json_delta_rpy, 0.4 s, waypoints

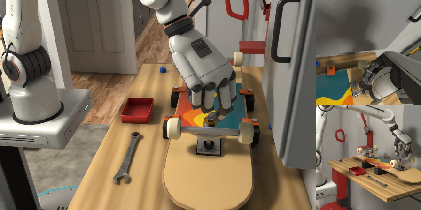R 642 -202 166, 0 21 -98, 71 -69 -14, 20, tips 21 46 177, 33 87 178, 9 87 178, -14 57 94, -31 55 85. Base. Camera 647 -903 573, -16 85 -50, 99 16 -4

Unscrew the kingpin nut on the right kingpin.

{"arm": {"position": {"x": -1.6, "y": 4.5, "z": -18.7}, "rotation": {"roll": -2.8, "pitch": -7.3, "yaw": 23.0}, "index": {"index_x": 0.3, "index_y": -0.1, "index_z": 0.4}, "middle": {"middle_x": 0.0, "middle_y": 0.2, "middle_z": 0.1}, "ring": {"ring_x": 0.0, "ring_y": 0.1, "ring_z": 0.1}, "little": {"little_x": 0.4, "little_y": 0.6, "little_z": -0.4}}}
